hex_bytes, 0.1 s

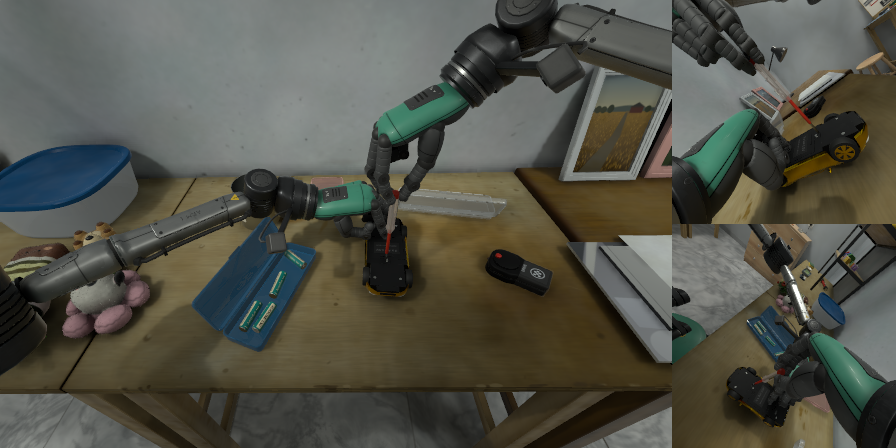R 77 237 327, -5 100 -5, -100 -6 -6, 2, tips 15 39 124, 24 57 125, 6 54 125, -10 43 56, -22 41 52. L 74 367 380, 59 80 6, -80 60 -5, 0, tips 21 -44 80, 17 -50 125, 6 -44 74, -10 -40 66, -22 -39 60. Base. Head 5 25. Camera 417, -2 67 75, 100 2 0

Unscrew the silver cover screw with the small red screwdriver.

8087FD8047DB7E6A34FF2800800800800800800800800800800800800800800800800800800800800800FFF800800800800800800800800800800800800800800800800800800800800
